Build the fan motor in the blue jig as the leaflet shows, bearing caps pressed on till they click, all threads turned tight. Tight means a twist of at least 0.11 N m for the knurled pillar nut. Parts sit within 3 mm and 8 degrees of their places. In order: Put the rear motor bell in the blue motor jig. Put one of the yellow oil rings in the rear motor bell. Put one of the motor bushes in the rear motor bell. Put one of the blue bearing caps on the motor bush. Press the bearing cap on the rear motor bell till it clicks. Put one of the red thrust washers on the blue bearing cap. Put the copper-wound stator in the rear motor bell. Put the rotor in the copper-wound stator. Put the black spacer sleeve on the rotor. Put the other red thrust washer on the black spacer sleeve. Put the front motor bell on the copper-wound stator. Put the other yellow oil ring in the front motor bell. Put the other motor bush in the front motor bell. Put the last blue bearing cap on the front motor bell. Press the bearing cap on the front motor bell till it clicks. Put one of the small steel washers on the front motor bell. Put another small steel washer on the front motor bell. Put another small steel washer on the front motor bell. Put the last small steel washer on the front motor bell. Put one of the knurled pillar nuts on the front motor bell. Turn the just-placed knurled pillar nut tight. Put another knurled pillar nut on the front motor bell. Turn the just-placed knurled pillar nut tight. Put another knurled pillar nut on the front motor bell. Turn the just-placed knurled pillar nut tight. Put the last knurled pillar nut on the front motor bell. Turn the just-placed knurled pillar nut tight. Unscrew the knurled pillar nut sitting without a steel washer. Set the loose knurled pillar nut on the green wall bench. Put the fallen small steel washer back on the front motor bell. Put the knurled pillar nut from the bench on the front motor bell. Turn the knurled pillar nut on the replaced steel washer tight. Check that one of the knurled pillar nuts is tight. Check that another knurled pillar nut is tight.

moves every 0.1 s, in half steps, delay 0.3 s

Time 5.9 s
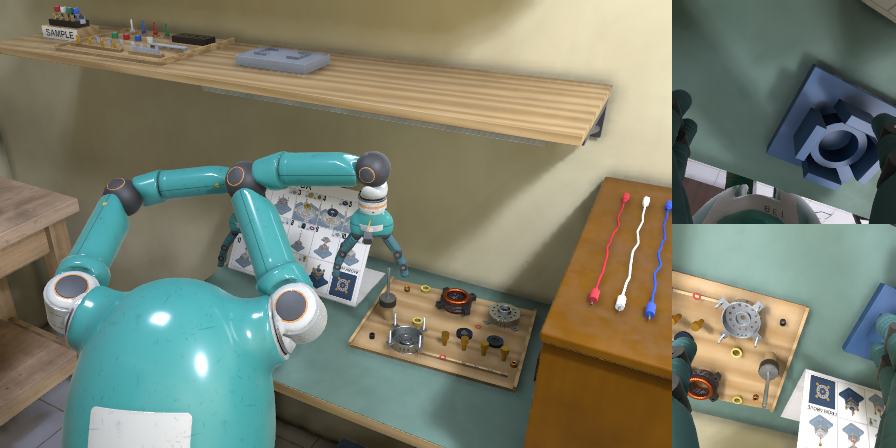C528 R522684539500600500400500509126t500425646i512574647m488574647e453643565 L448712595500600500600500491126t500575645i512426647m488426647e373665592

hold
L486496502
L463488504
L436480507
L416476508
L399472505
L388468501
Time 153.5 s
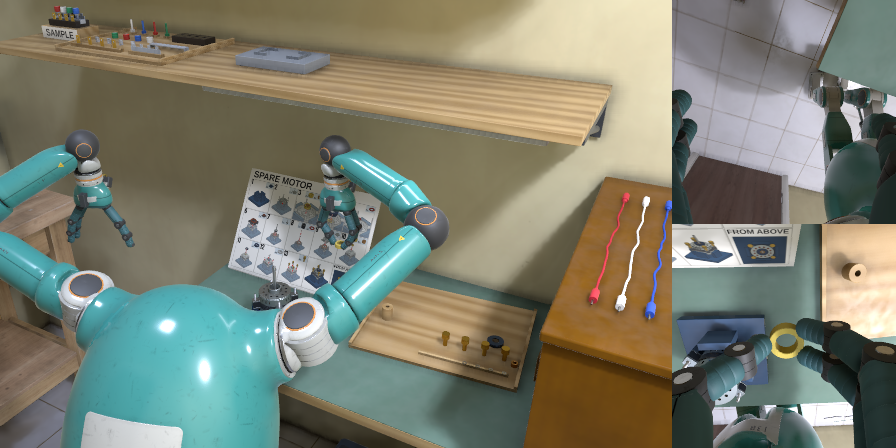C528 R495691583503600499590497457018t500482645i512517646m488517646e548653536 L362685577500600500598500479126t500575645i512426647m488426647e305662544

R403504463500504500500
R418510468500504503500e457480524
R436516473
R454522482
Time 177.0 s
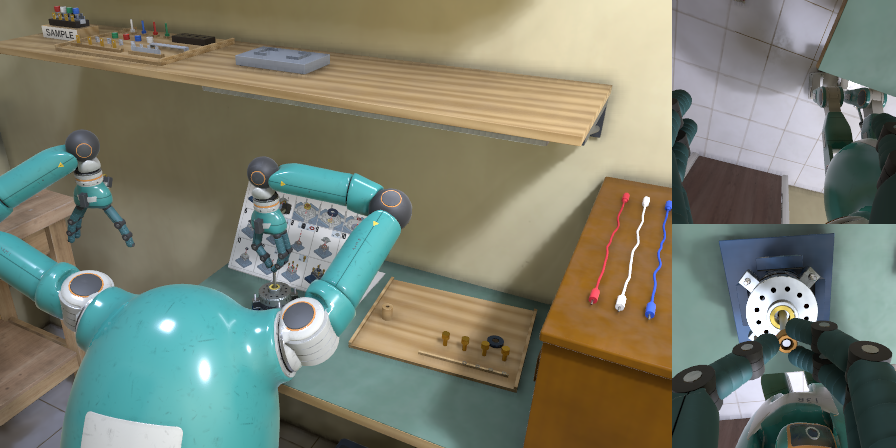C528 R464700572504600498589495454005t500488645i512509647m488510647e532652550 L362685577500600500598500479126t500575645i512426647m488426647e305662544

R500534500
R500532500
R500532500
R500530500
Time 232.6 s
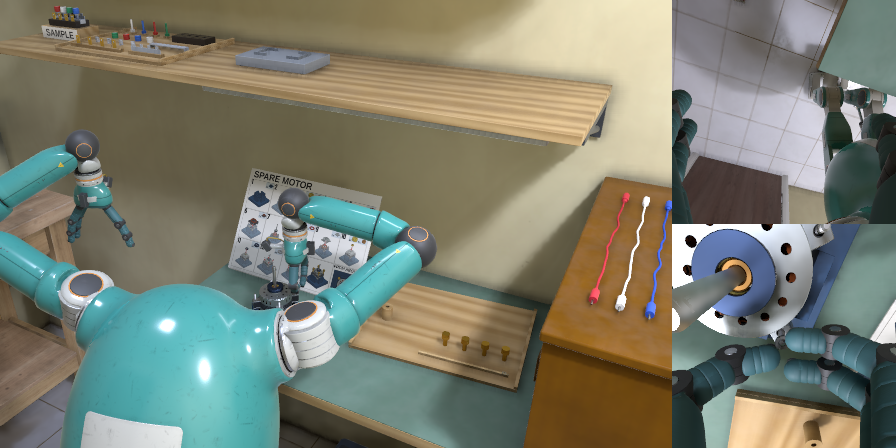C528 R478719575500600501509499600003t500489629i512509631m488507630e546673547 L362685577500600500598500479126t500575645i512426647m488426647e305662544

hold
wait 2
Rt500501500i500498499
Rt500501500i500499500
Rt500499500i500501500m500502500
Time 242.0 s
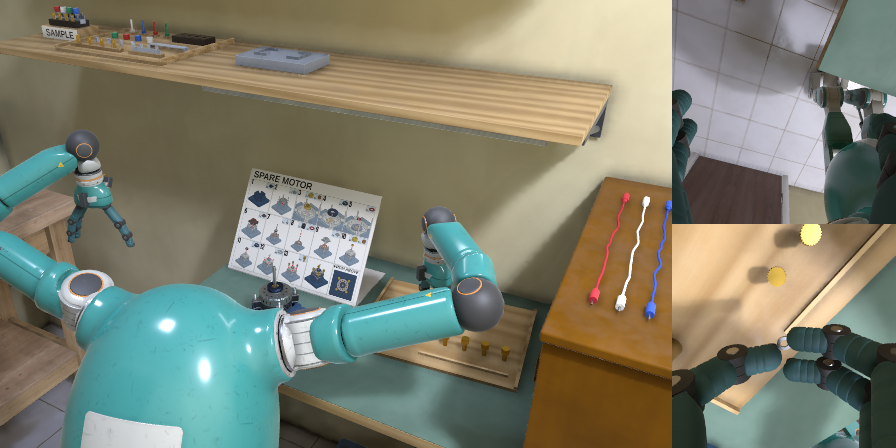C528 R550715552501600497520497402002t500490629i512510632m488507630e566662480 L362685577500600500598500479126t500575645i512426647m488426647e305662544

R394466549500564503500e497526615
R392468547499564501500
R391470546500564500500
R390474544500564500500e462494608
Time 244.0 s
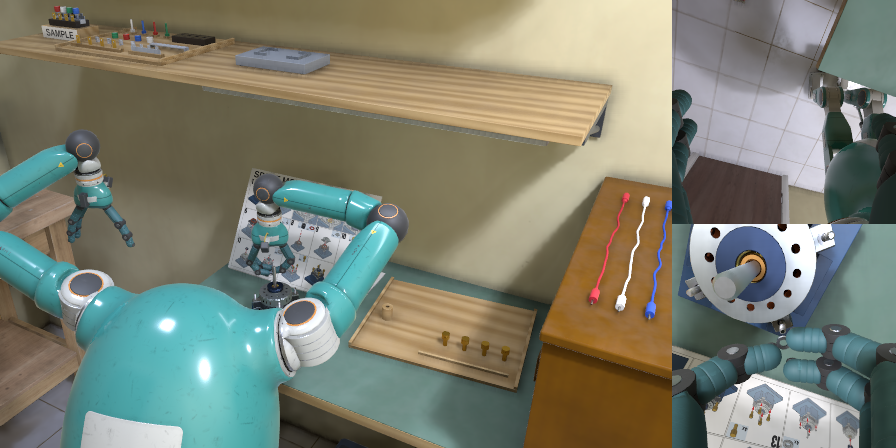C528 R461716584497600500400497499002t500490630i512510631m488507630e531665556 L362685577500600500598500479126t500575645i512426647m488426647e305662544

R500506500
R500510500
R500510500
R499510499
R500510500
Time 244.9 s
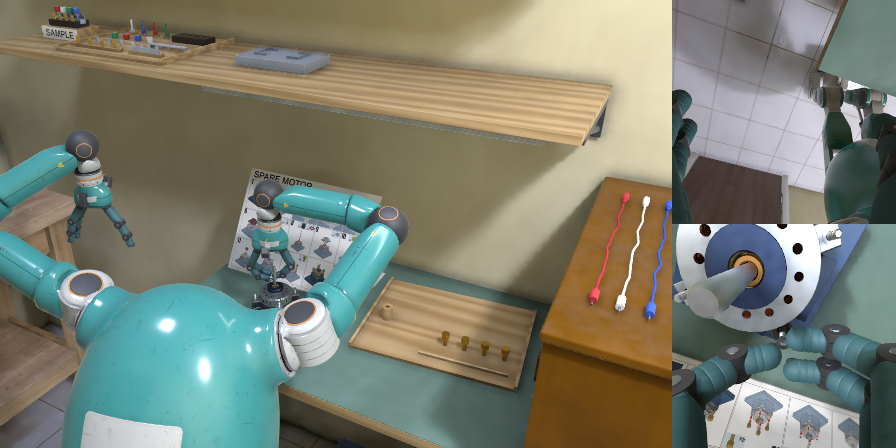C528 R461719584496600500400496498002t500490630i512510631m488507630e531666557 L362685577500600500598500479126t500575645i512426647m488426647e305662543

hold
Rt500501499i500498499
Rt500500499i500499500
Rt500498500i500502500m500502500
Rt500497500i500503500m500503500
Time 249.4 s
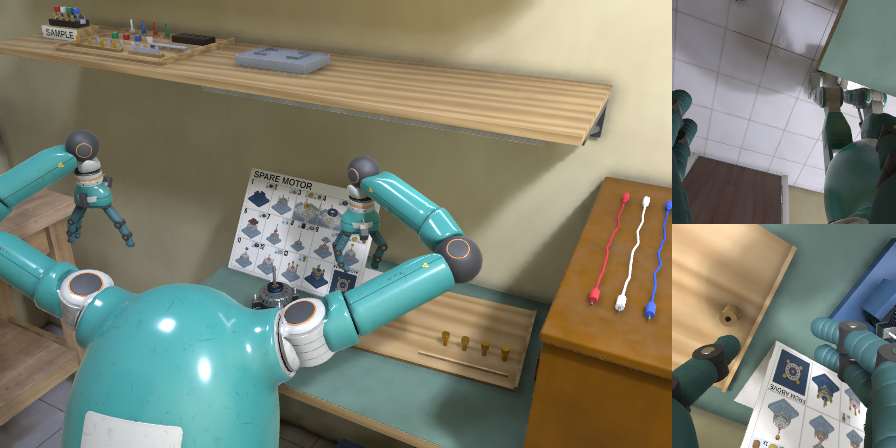C528 R521699566495600500402495483048t500461646i512525647m488527647e565662509 L362685577500600500598500479126t500575645i512426647m488426647e305662543

R607548467500492500500t500503499i500496499m500495499
R604552467500492500500t500504500i500499500m500499500
R597556470499492499500t500503500
R587560474499494499500m500501500
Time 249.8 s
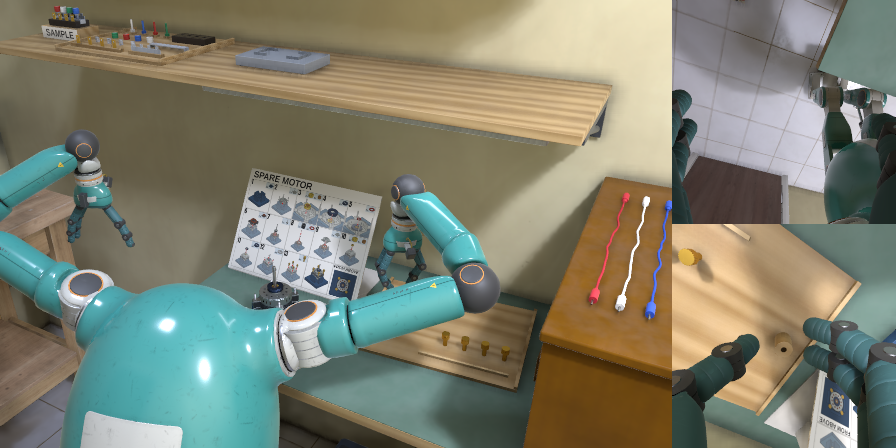C528 R544708559495600499403495476029t500475646i512521647m488521647e568665490 L362685577500600500598500479126t500575645i512426647m488426647e305662543

R571560480501494499500
R553556485501496499500
R533550489
R519542494499498499500
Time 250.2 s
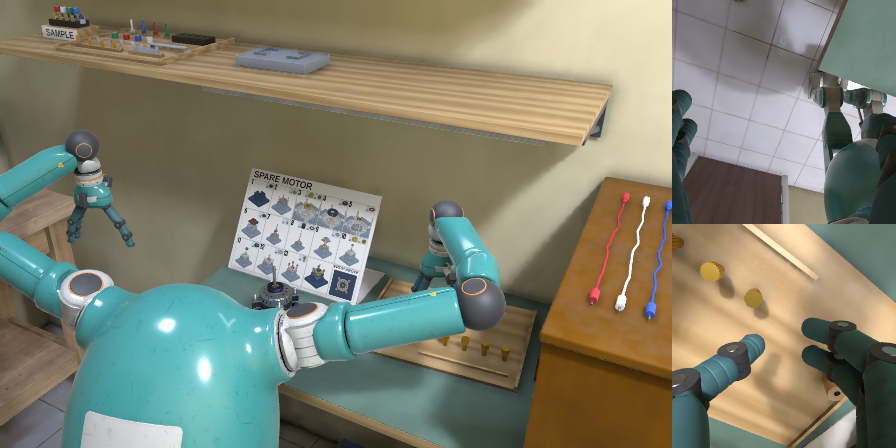C528 R564722553495600499404495471026t500478646i512521647m488521647e567665480 L362685577500600500598500479126t500575645i512426647m488426647e305662543

R506524498
hold
hold
hold
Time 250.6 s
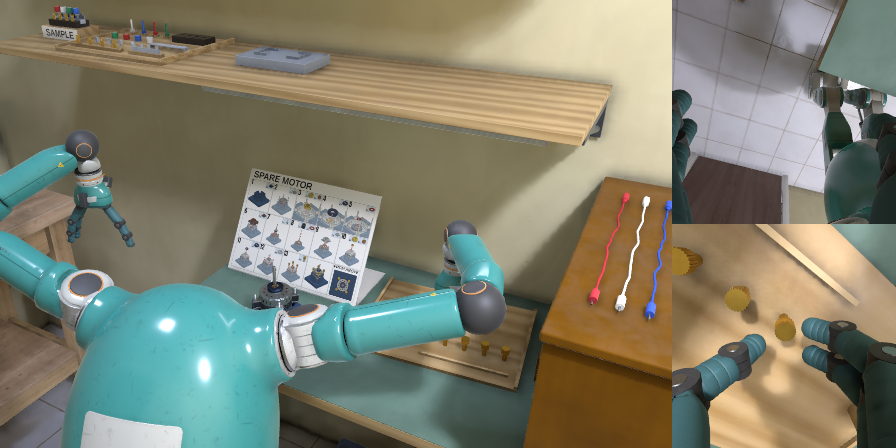C528 R568729552495600498405495470026t500478646i512521647m488521647e567665479 L362685577500600500598500479126t500575645i512426647m488426647e305662543

hold
R500514500
R500528500
R500532500
R501526501
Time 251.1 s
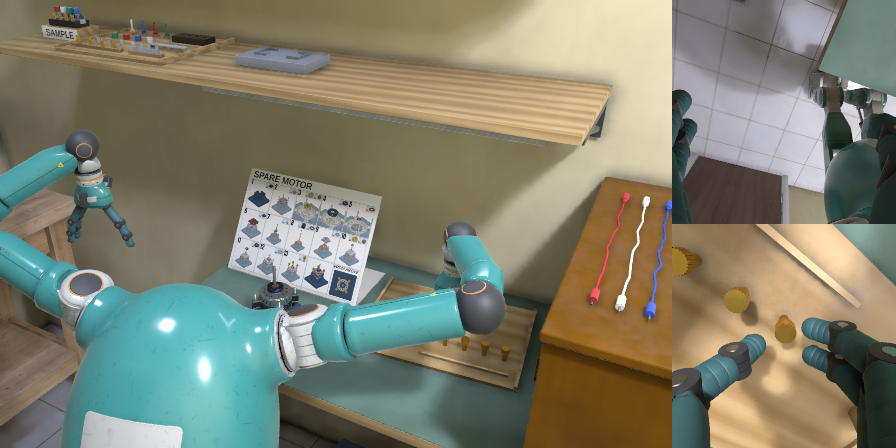C528 R568730552496600498405495470026t500478646i512521647m488521647e567665479 L362685577500600500598500479126t500575645i512426647m488426647e305662543

R500514500
hold
hold
Rt500505500i500496500m500495500
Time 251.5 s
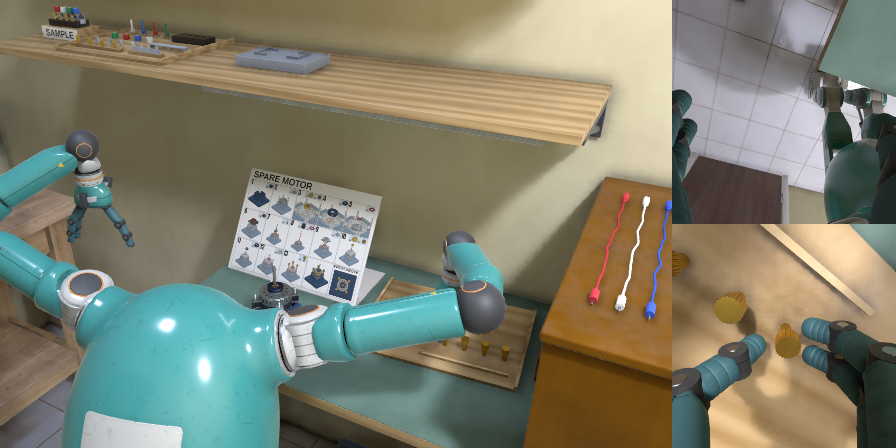C528 R568735552495600498405495470026t500478646i512521647m488521647e567665480 L362685577500600500598500479126t500575645i512426647m488426647e305662543

Rt500506500i500495500
Rt500506500i500495500m500495500
Rt500506500i500495500m500494500
Rt500506500i500495500m500495500
Rt500506500i500495500m500494500
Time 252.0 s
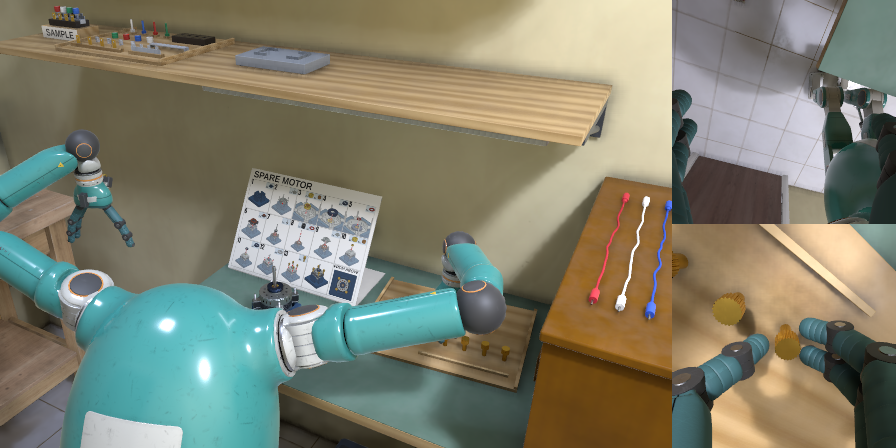C528 R568735552495600498405495470018t500482646i512517647m488517647e567665480 L362685577500600500598500479126t500575645i512426647m488426647e305662543

Rt500501500i500494500m500499500
Rt500504498i500498499m500497499
Rt500507497i500496498m500495498
Rt500510496i500495497m500493497
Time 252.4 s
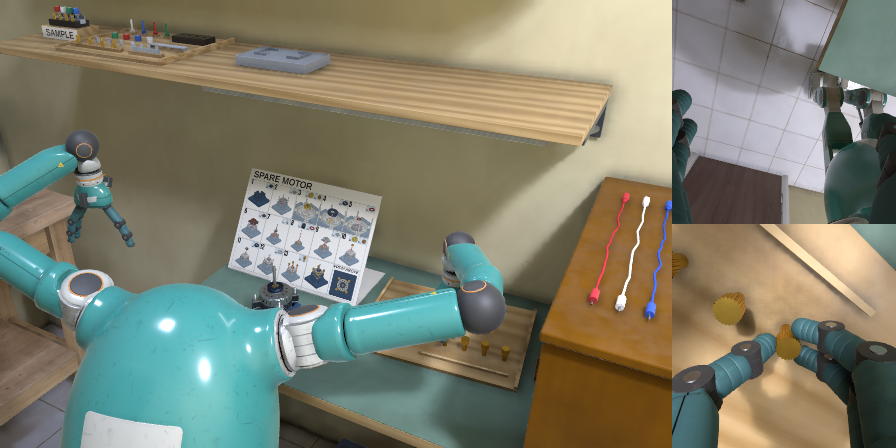C528 R568735552495600498405495470010t500487647i512513647m488513648e567665480 L362685577500600500598500479126t500575645i512426647m488426647e305662543

hold
Ri500494497m500493497
R500500500t500509496i500494498
hold
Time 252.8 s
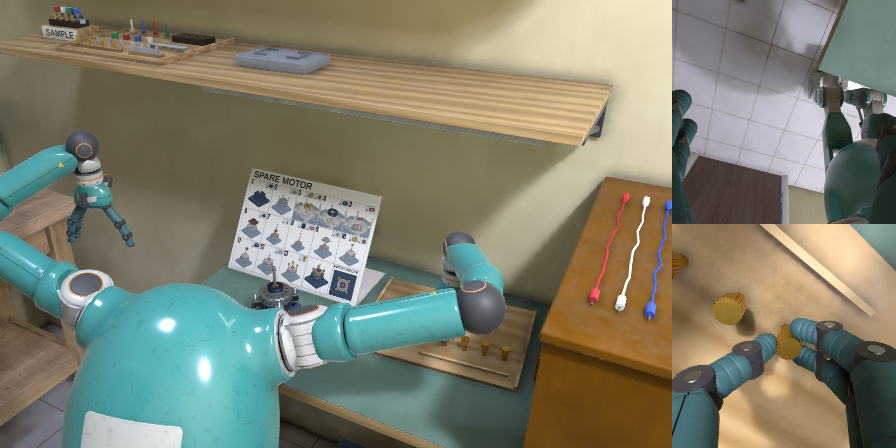C528 R568735552495600498405495470008t500488646i512512647m488513647e567665480 L362685577500600500598500479126t500575645i512426647m488426647e305662543

hold
R497476500500498500500t500509496m500492497e502506496
R491450502500492500500i500493497
R468434509501472501500
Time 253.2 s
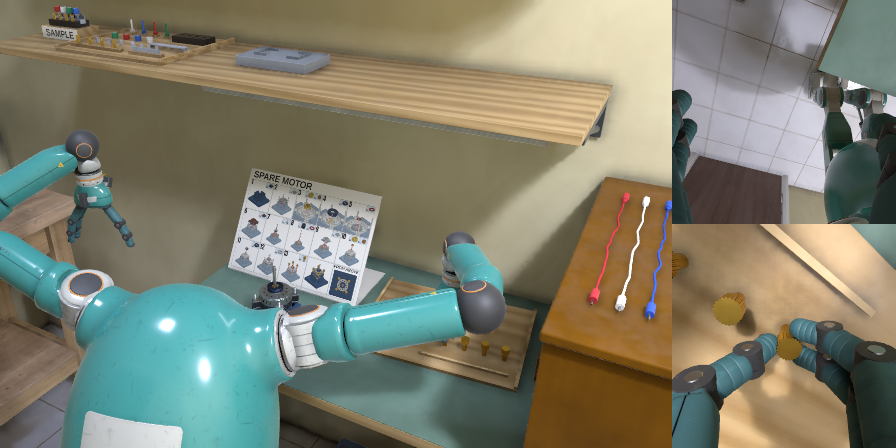C528 R568735552495600498405495470008t500488646i512512647m488513647e567665480 L362685577500600500598500479126t500575645i512426647m488426647e305662543

R442430516500448500500
R419432526500428500500
R403440530499414501500
R395448529499404501500
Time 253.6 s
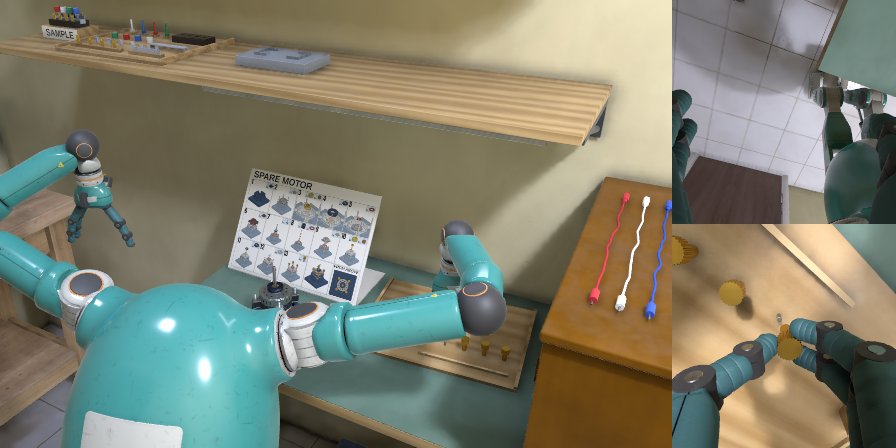C528 R561723554496600498413495451007t500488646i512512646m488513647e567666481 L362685577500600500598500479126t500575645i512426647m488426647e305662543

R393454530500402500500
R392460532500402500500
R395464532499404501500
R393468530499404501500
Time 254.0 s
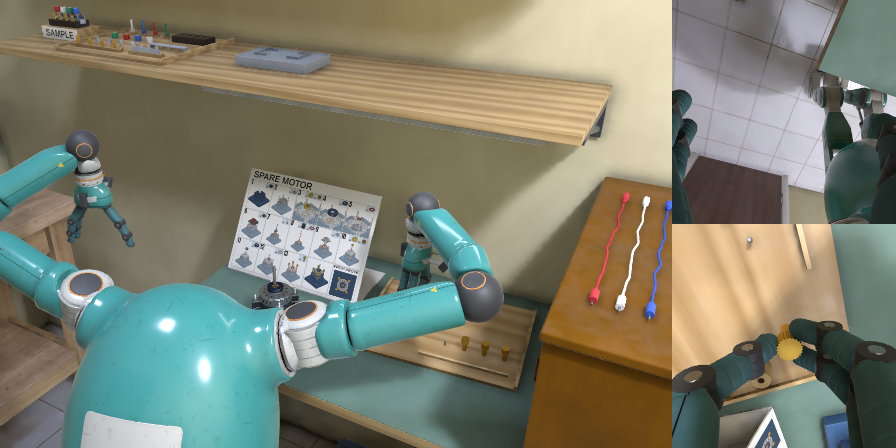C528 R542712559498600496456495410007t500488646i512512646m488513647e568665495 L362685577500600500598500479126t500575645i512426647m488426647e305662543

R392474532500402500500e470488596
R390476530500402500500
R392478529499404501500
R393482530499404501500e448490592
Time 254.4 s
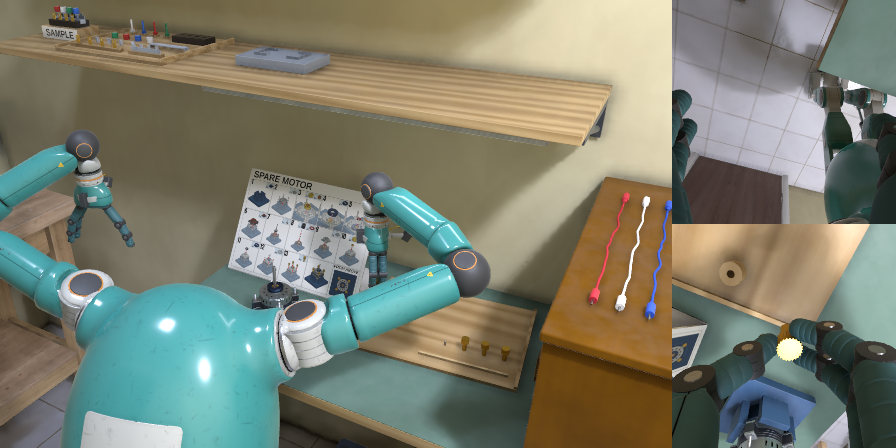C528 R517704567502600496537495407007t500488646i512512646m488513647e563664516 L362685577500600500598500479126t500575645i512426647m488426647e305662544

R396486531499402501500e438476581
R393490530500402500500e432470574
R395496529501404501500e428474566
R396504528500404500500e428492566
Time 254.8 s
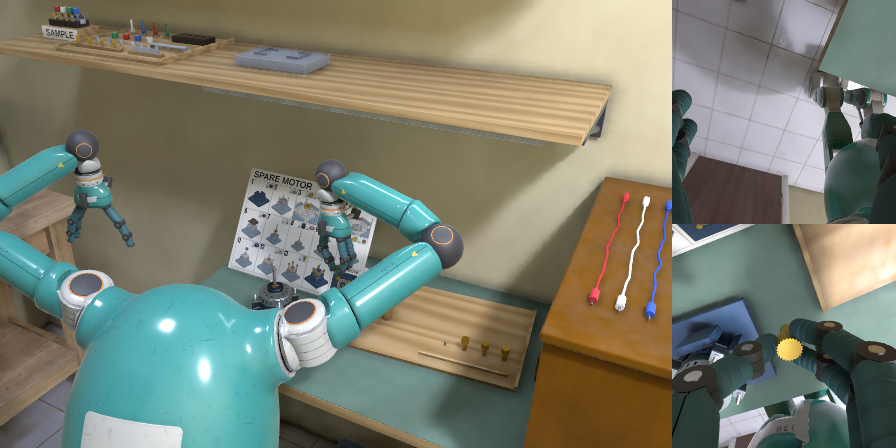C528 R496700572505600497585494448007t500488646i512512646m488513647e551660536 L362685577500600500598500479126t500575645i512426647m488426647e305662544

R402510528500410500500e427506565
R415520525499422501500e437518556
R431530518499436501500e451518541
R457534512501458501500e472518525
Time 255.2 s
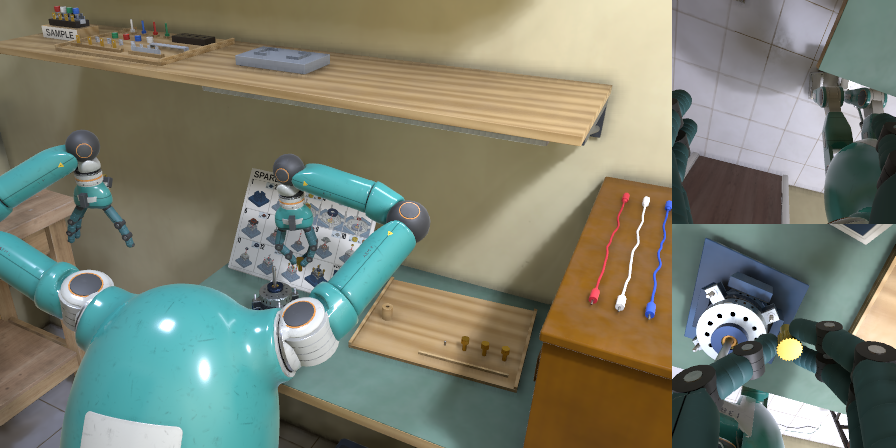C528 R471700579506600501597494525007t500488646i512512646m488513647e535658551 L362685577500600500598500479126t500575645i512426647m488426647e305662544

R477536507501476501500
R491524502
hold
hold
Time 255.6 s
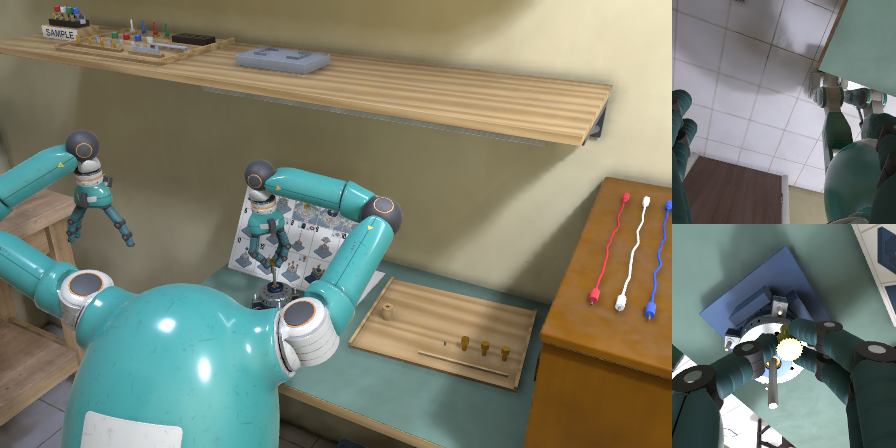C528 R460707582504600503582495556007t500488646i512512646m488513647e527662558 L362685577500600500598500479126t500575645i512426647m488426647e305662544

R500498500500500500500
hold
R500500500
R501504501
R501508501
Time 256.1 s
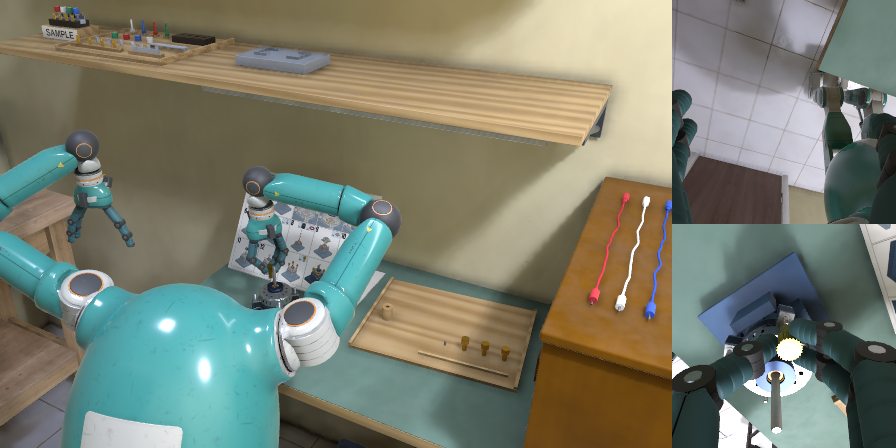C528 R460708582504600503582495557007t500488646i512512646m488513647e527663558 L362685577500600500598500479126t500575645i512426647m488426647e305662544

R501512501
R500512500
R499512501
R499510501
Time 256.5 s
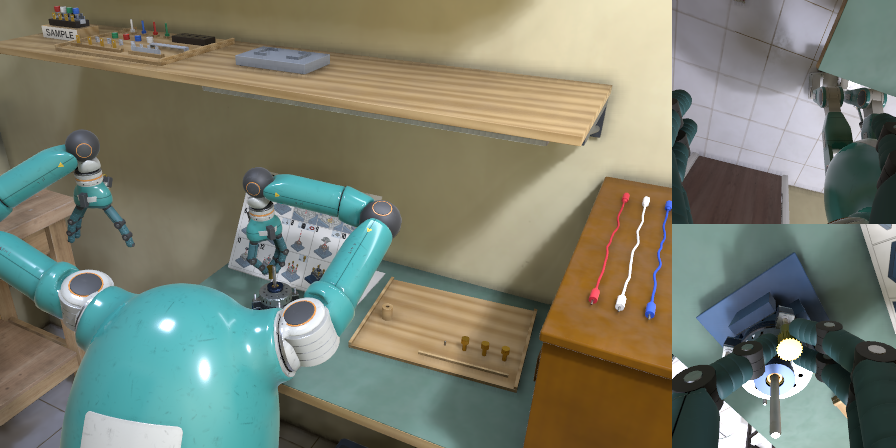C528 R460710583504600503582495557007t500488646i512512646m488513647e527663558 L362685577500600500598500479126t500575645i512426647m488426647e305662544

R500510500
R500510500
R500512500
R500512500
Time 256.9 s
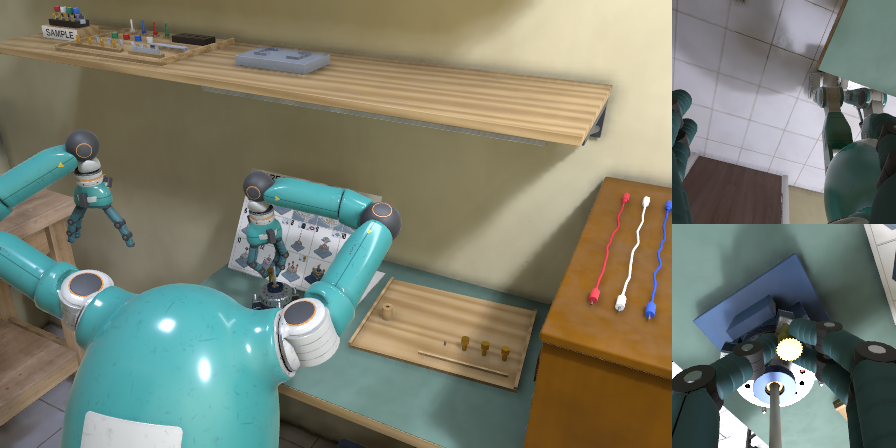C528 R460712583504600503582495557007t500488646i512512646m488513647e527665559 L362685577500600500598500479126t500575645i512426647m488426647e305662544

Ri500494498m500491496
R500500500
hold
hold
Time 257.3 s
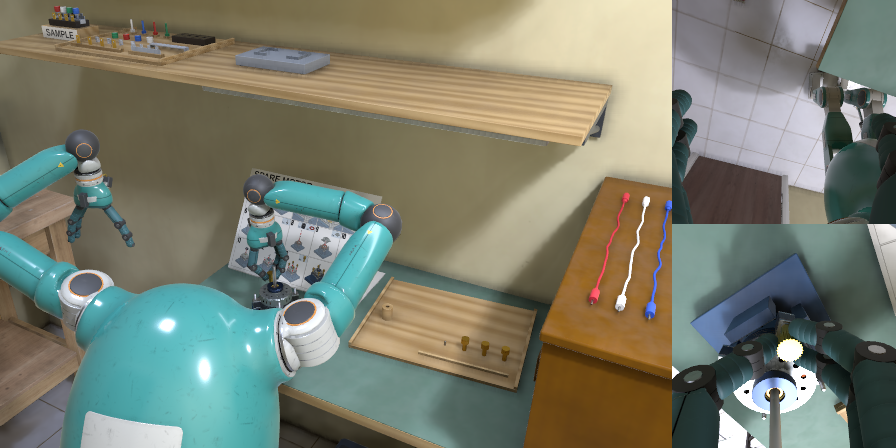C528 R460714583504600503582495557007t500489645i512512646m488513646e528665559 L362685577500600500598500479126t500575645i512426647m488426647e305662544

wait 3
R501500504485546495500t500510496i500493498m500489496
R502502509470592487500t500512495i500491497m500488495e461480513
R501502510466608480500t500513495e452470513
R501502510472610474500m500488495e454474511
R501502507488608471500
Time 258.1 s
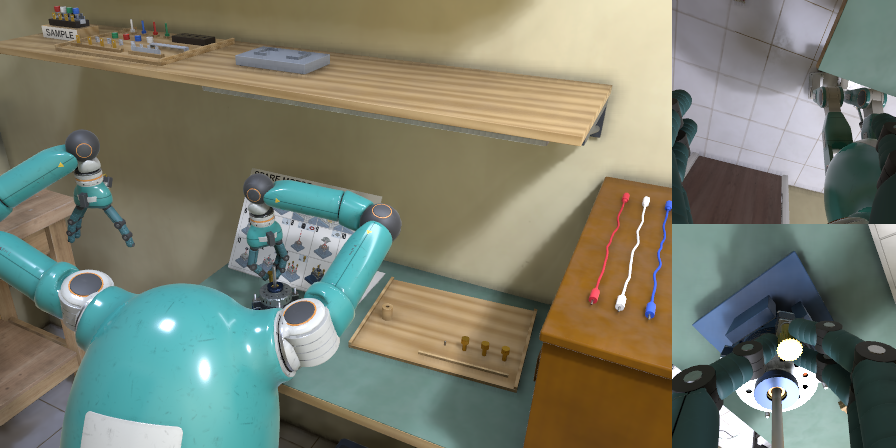C528 R460714583507599489596496528007t500488645i512511646m488513646e524664560 L362685577500600500598500479126t500575645i512426647m488426647e305662544

R503500503503606470500
R503500500510604469500
R503500500512604468500m500485494
R501500499511604467500e489466488
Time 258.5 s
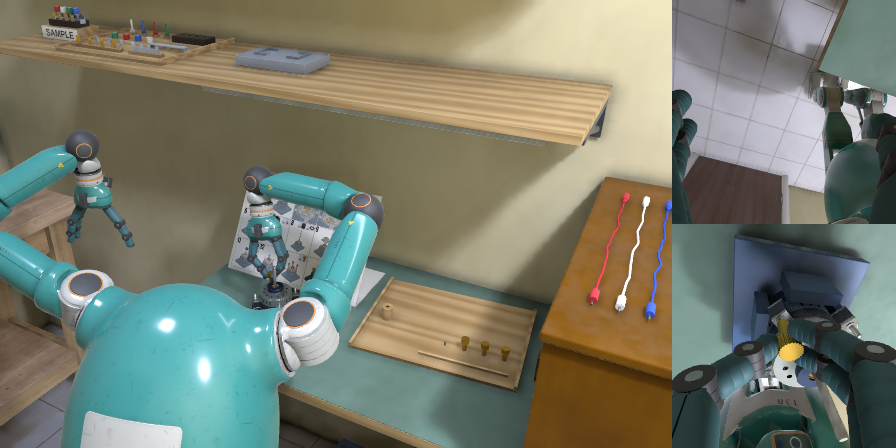C528 R460714584510595471589479460006t500489645i512511646m488514647e517659561 L362685577500600500598500479126t500575645i512426647m488426647e305662544

R501500499512604468500
R501500499512606468500
R500498497512606468500
R499498499510604469500
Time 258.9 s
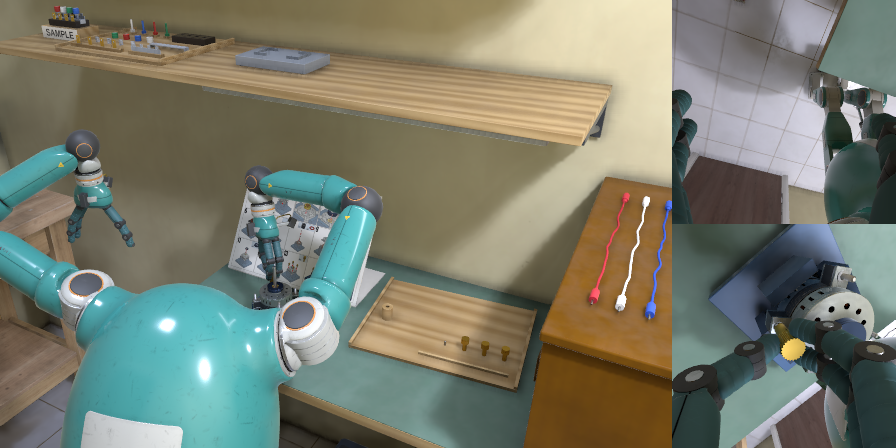C528 R461714585509595471519470407006t500490645i512512647m488514647e516652559 L362685578500600500598500479126t500575645i512426647m488426647e305662544

R499500499510606469500
R500500500510604469500
R500500500510598469500i500490496m500488496
R500500500506562479500
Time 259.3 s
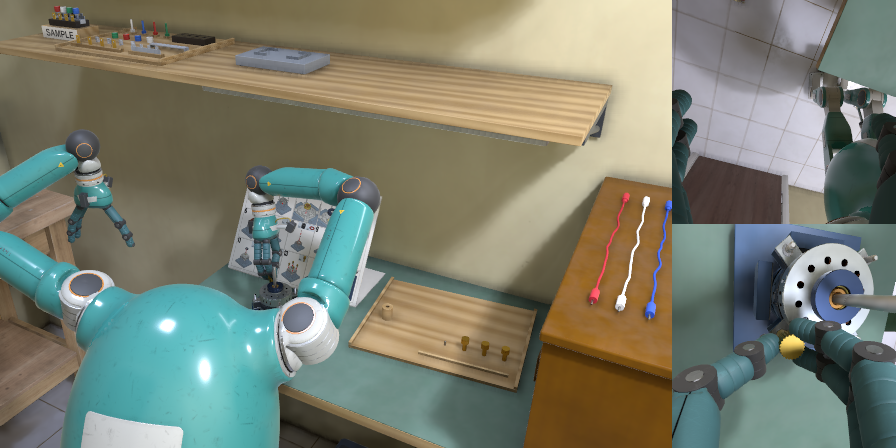C528 R461714584509595471441482421006t500489646i512512647m488512646e514646556 L362685577500600500598500479126t500575645i512426647m488426647e305662544

hold
R500500503
hold
Rt500510496i500493497m500492498
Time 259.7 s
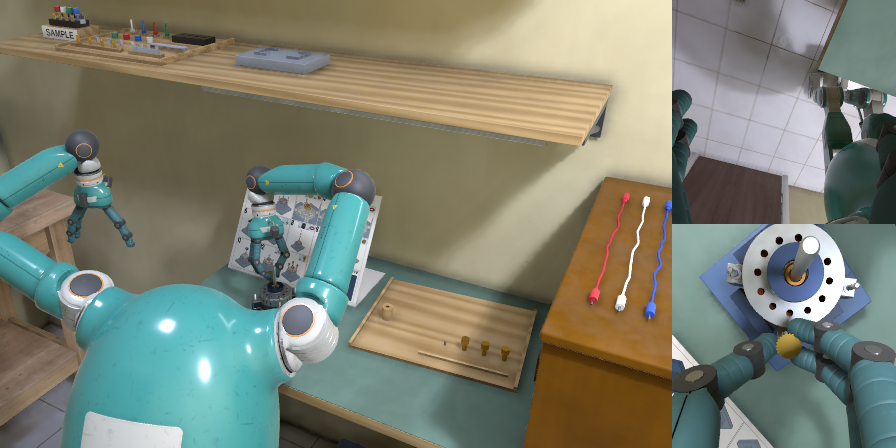C528 R461714584509595471410495456006t500488646i512511647m488512646e512643555 L362685577500600500598500479126t500575645i512426647m488426647e305662544

Rt500504499i500498499m500497499
R500500503500492503500t500499500i500501500m500501500
R500502503496454514500t500498500i500502500m500502500
R498502504490412525500t500497499i500503499m500503500
R500502503487392530500t500496499i500503499m500505500
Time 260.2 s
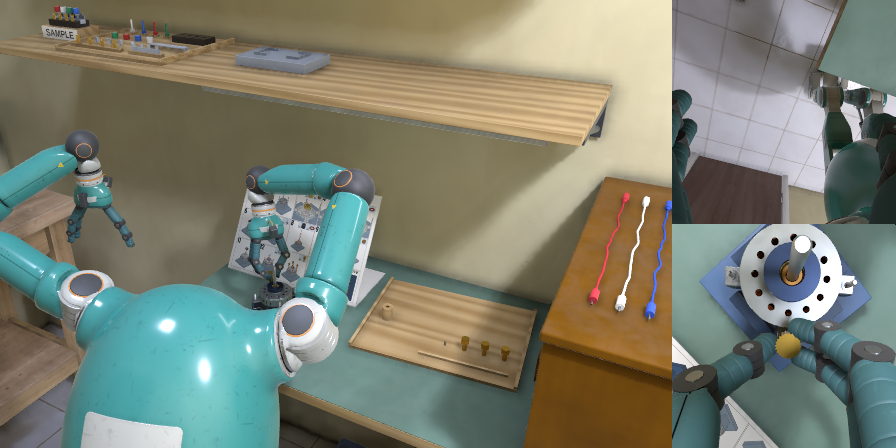C528 R461714584509595471411495455009t500487647i512512647m488512646e512643555 L362685577500600500598500479126t500575645i512426647m488426647e305662544

R499502501488388532500t500491499i500509499m500511500
R499500501489390533500t500493500i500509499m500509501e511528512
R499500499487390533500i500505500m500505501
R499500499487390533500t500499500i500501500m500500501
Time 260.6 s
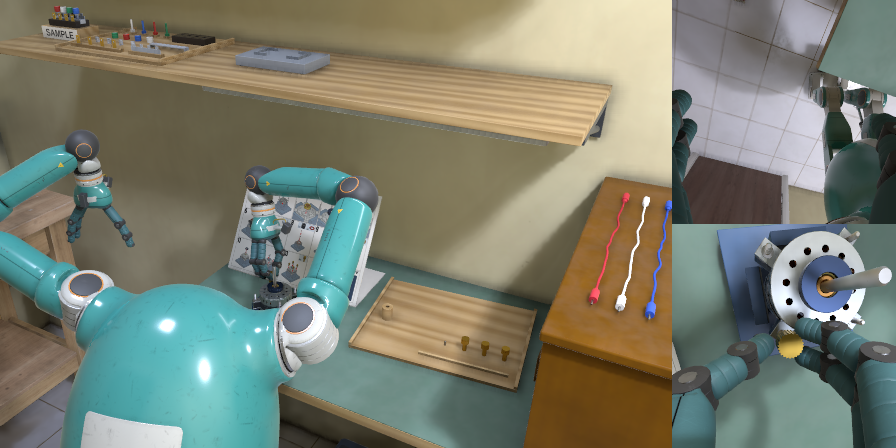C528 R461714584510595471477474406023t500480646i512519647m488520646e515650558 L362685577500600500598500479126t500575645i512426647m488426647e305662544

R497502500488392532500i500499500m500498500
R497500500488392532500e505526509
R499500499487390533500
R499500499489390533500
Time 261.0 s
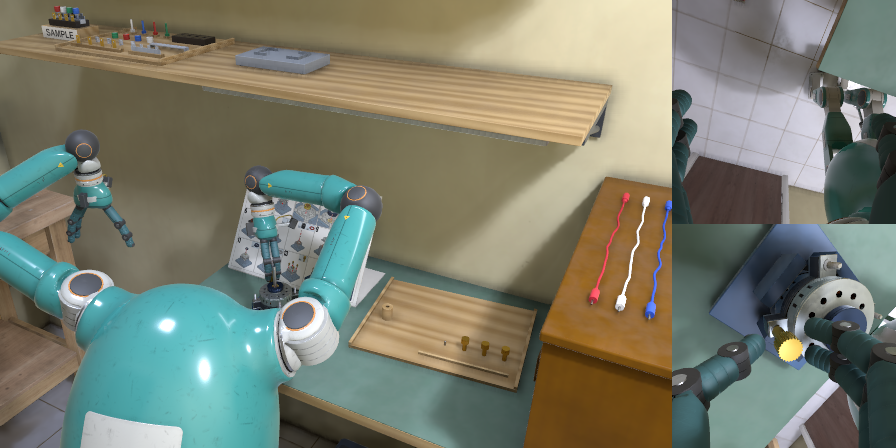C528 R461714584510595471549470418028t500478646i512522647m488522647e517657560 L362685577500600500598500479126t500575645i512426647m488426647e305662544

R500500497489390533500e504508502
R500500497488390532500
R500498497487390533500t500505500i500496500m500496500e500500500
R500502497487390533500t500506500i500495500m500495500e503504500
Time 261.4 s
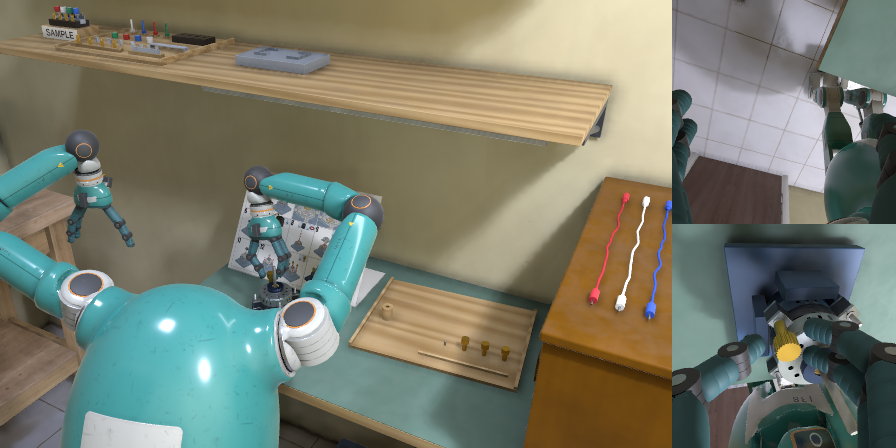C528 R460714584510595471598485484027t500478646i512522647m488522647e518661562 L362685577500600500598500479126t500575645i512426647m488426647e305662544

R501498499489390533500t500506500i500495500m500495500e500498500
R501500499488390532500t500506500i500495500m500495500e501506501
R501500499487390533500t500506500i500495500m500495500e500500500
R501500499487390533500t500500499i500495500m500495500e503504500
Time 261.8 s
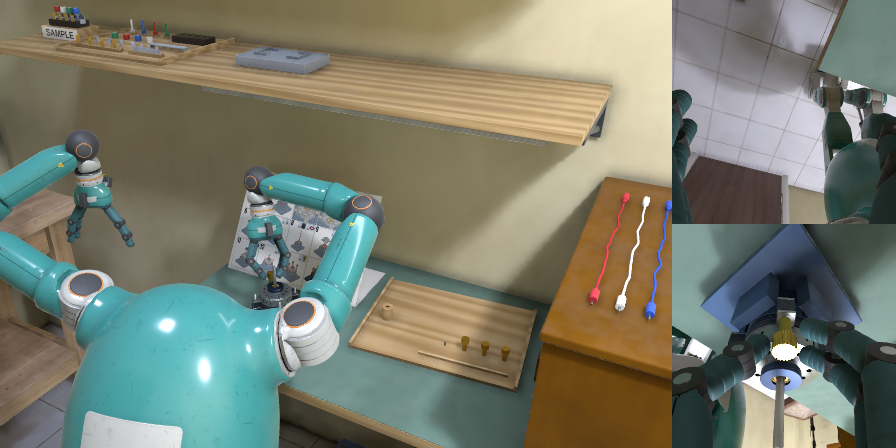C528 R460714584510595471571514569017t500483646i512517647m488517647e518662562 L362685577500600500598500479126t500575645i512426647m488426647e305662543

R503500500490398531500t500499499i500495500m500495500e503504500
R501500501493436519500t500504499i500499500m500499500e499494499
R500500500498484504500t500509498i500497499m500499499
R500500500505542488500t500513496i500494497m500497498e499480493
